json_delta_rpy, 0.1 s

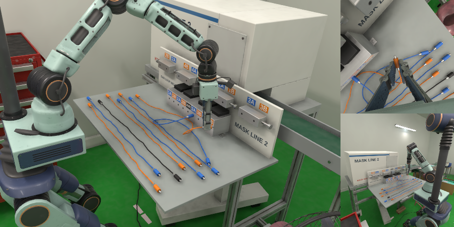R 531 -208 102, 8 -4 -100, -46 -89 0, 12. Base. Camera -151 -991 696, 48 73 -48, 85 -53 5

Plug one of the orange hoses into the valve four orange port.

{"arm": {"position": {"x": -0.7, "y": 12.1, "z": -4.2}, "rotation": {"roll": -0.2, "pitch": -0.2, "yaw": 4.0}, "grip": 0.00}}
